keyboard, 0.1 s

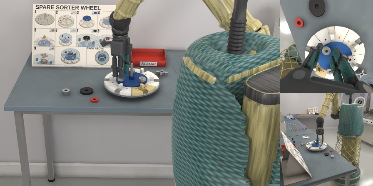R -65 862 1792, 2 100 0, 43 0 90, 35. Base. Camera 958, 1 47 88, 100 -2 0

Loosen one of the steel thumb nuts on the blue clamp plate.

> f6
